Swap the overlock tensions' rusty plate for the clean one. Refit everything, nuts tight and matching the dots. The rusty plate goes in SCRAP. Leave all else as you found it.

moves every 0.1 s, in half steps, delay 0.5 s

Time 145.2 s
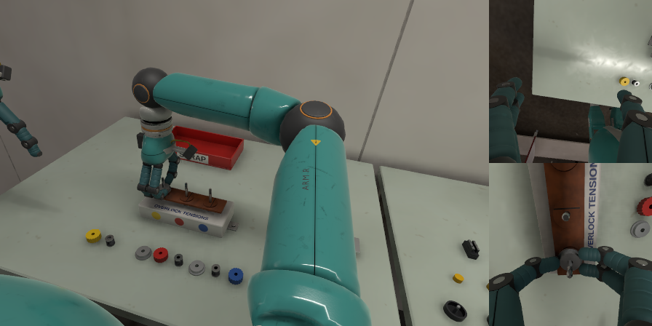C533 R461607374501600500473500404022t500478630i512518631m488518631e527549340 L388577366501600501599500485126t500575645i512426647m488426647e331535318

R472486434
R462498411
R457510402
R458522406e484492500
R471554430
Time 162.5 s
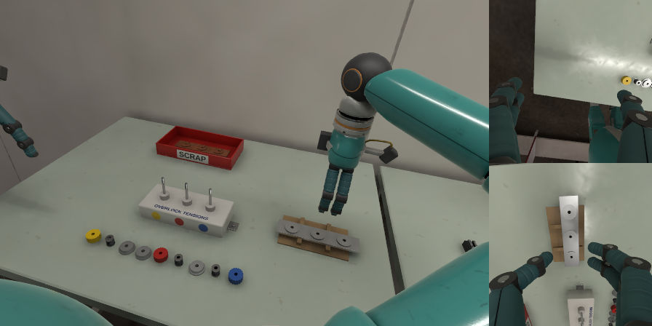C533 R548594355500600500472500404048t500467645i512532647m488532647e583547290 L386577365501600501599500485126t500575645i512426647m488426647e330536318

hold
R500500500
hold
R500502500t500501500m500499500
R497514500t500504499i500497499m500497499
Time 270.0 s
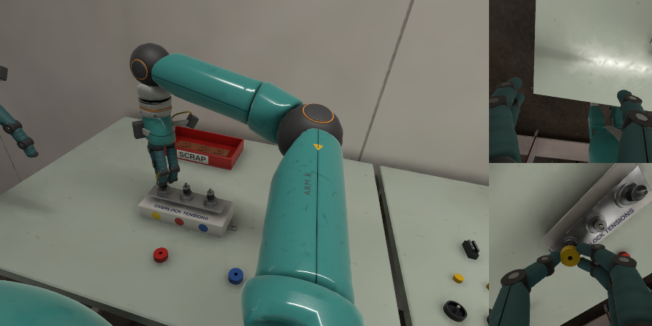C533 R461597375500600500538500408017t500481645i512515646m488515646e526549339 L386577365501600501599500485126t500575645i512426647m488426647e330536318

R500500497499616498500i500489496m500488496
R499498498499616498500t500516493i500490496m500489496
R499498498498616501500t500515494i500490497m500490497e497484497
R499500498498618501500i500491497
R499498498500616500500t500514494m500491497
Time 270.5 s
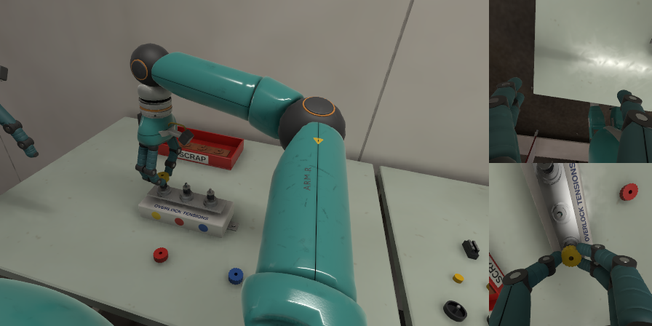C533 R462597375500600500445500417016t500482645i512516645m488516646e526547338 L387577365501600501599500485126t500575645i512426647m488426647e330535318

R499498498499616498500e498482494
R497500500498616501500t500513495
R498500501498616501500i500491497
R500498500500616500500e495478494
R498498501499616498500
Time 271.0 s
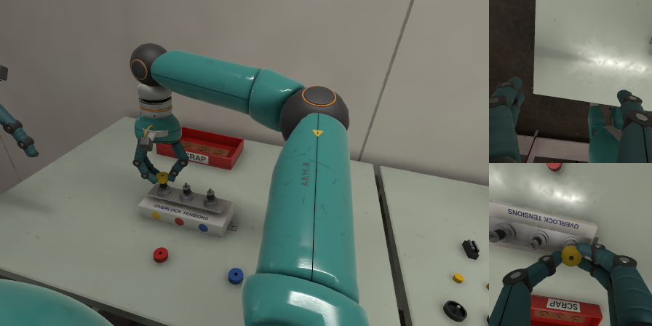C533 R462597375500600500401500511017t500482645i512516646m488516646e526543337 L387577365501600501599500485126t500575645i512426647m488426647e330536318

R498500501500618500500
R500498500500618500500e496480493
R501498502498616501500
R501498502498616501500
R501498502500612500500e493478492
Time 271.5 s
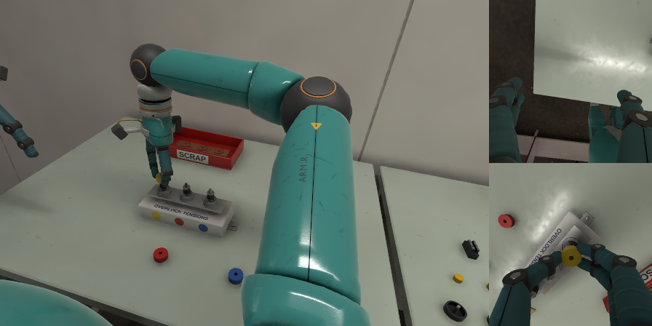C533 R462597374500600500474500597017t500482645i512516646m488516646e525538336 L387577365501600501599500485126t500575645i512426647m488426647e330536318

R501498502500586500500t500513495i500492497m500492497
R500500500500464500500i500493497
hold
Ri500492497
hold
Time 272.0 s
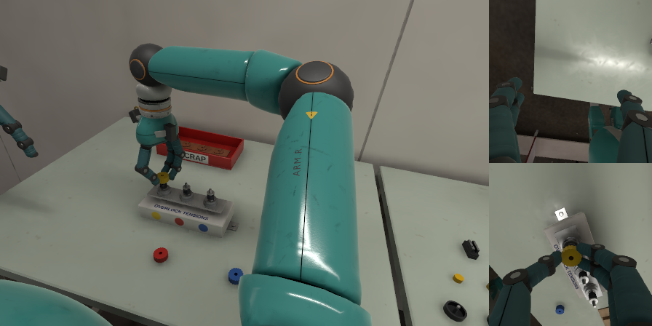C533 R461597374500600500574500568017t500482645i512516646m488516646e524533334 L386577365501600501599500485126t500575645i512426647m488426647e330536318

hold
R501500502500498500500t500507498i500495499m500496499
R501500502500496500500t500501500i500499500m500499500
Rt500499500i500501500m500501500
R500498500t500498500i500503500m500503500
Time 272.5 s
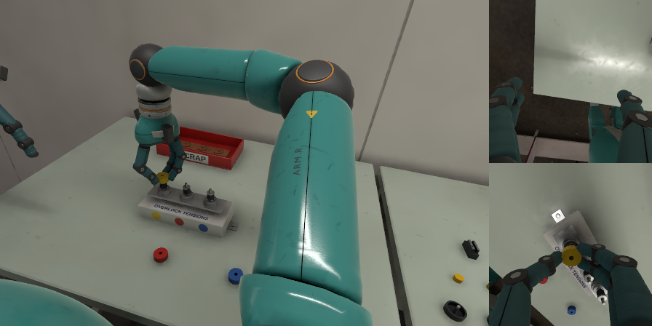C533 R461597374500600500570500572017t500482645i512517646m488516646e524534334 L387577365501600501599500485126t500575645i512426647m488426647e330536318

R500494500t500497500i500504500m500504500
R500490500t500494499i500507500m500508500
R500480500t500494499m500507500
R500472497500496500500
R501468486500474500500t500498500i500502500
R505474472500448500500
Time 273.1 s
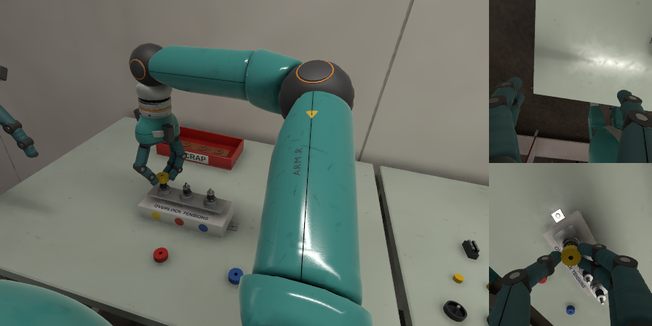C533 R461597374500600500569500573022t500479646i512519646m488518646e524534334 L387577365501600501599500485126t500575645i512426647m488426647e330536318

R509486447500426500500e532492488
R514496424500410500500e541494486
R514498413500402500500e548500485
R516502412500400500500e543508489
R514508419500398500500e537510491
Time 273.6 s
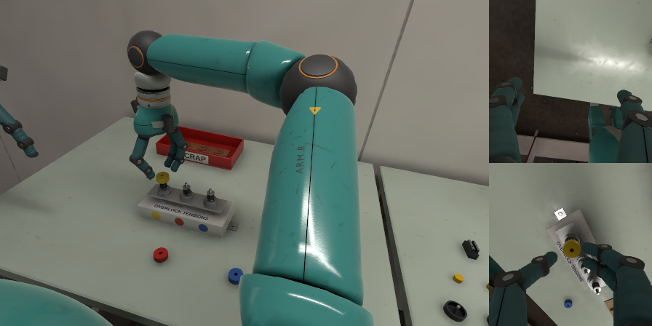C533 R462590372500600500558500581035t500473645i512525646m488525646e526532333 L386577365501600501599500485126t500575645i512426647m488426647e330536318

R512518426500398500500e529518496
R510536444500398500500e522530504
R507554462499398498500e513540512
R503570482499398498500e507550518
R500580494500402500500e501560520
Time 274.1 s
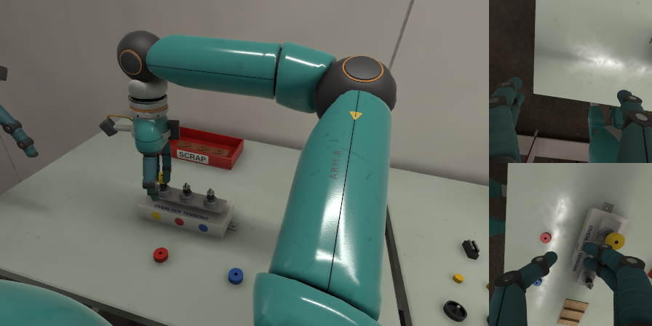C533 R465590351500600500474499597035t500473645i512525646m488525646e538532329 L387577365501600501599499485126t500575645i512426647m488426647e330536318

R499570498500420500500e503552516
R500550500500442500500e501536510
R500528500500468500500
hold
hold
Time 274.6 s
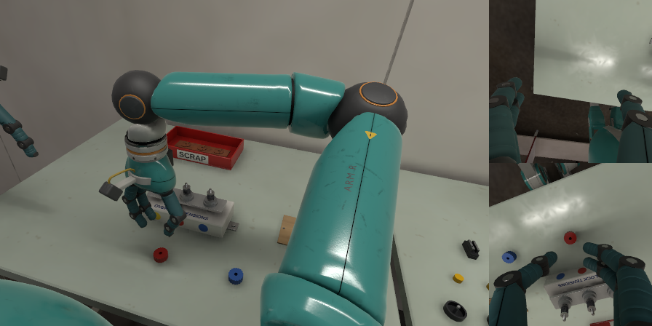C533 R467601340500600500409500542035t500473645i512525646m488525646e541540331 L386577365501600501599500485126t500575645i512426647m488426647e330536318

hold
R500512500t500502500i500499500m500499500
R502524499t500508498i500494499m500494499
R502526499t500503500i500498500m500498500
R500522500t500509497i500493498m500493498
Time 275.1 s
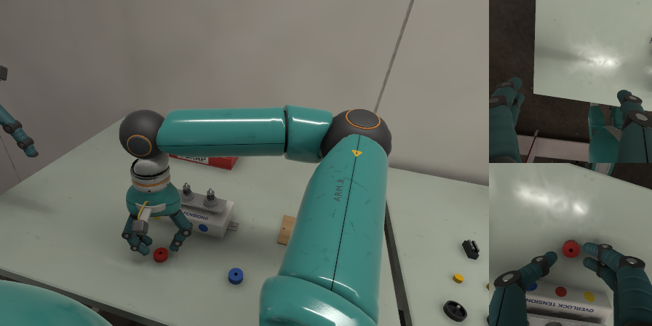C533 R467613340500600500400500497035t500473645i512525646m488525646e541549334 L386577365501600501599500485126t500575645i512426647m488426647e330536318

R500514500t500498501i500501501m500501501
hold
Rt500495502i500503501
Rt500498501
Rt500504500i500495500m500496500
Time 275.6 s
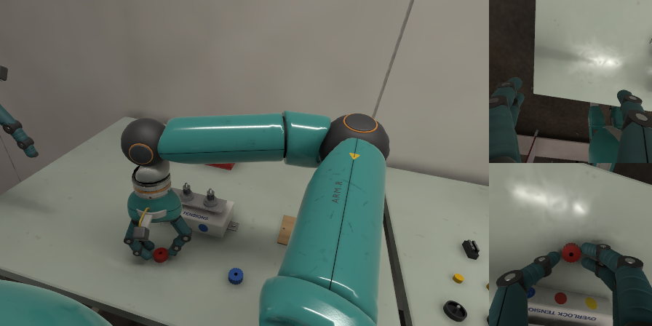C533 R467617340500600500400500498027t500478645i512522646m488522646e541552335 L387577365501600501599500485126t500575645i512426647m488426647e330536318

Rt500505500i500495500m500495500
Rt500505500i500495500m500494500
Rt500502500i500499500m500498500
Rt500504499i500496499m500497499
Rt500509496i500492497m500494497
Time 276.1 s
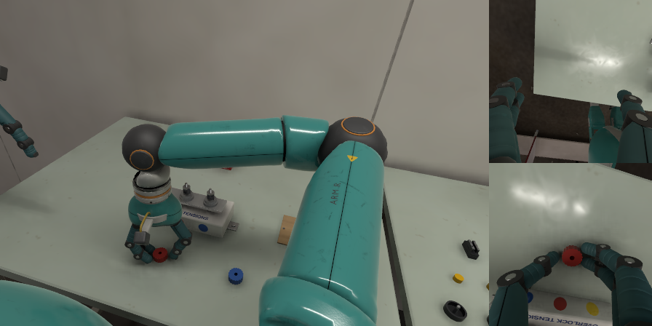C533 R467618340500600500400500498030t500476646i512523647m488523647e541552335 L386577365501600501599500485126t500575645i512426647m488426647e330536318

Rt500513495i500490496m500491496
Rt500512495m500492497
Rt500512496i500490497m500491498
hold
hold
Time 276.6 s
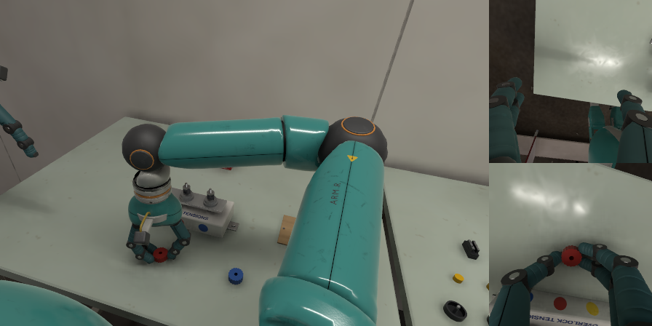C533 R467618340500600500400500498020t500481645i512518647m488517646e541552335 L386577365501600501599500485126t500575645i512426647m488426647e330536318

R500474500500472500500m500491497
R500444500500442500500
R500420500500420500500e501464492
R500410500500404500500e502462490
R501412510501396502500e496470493
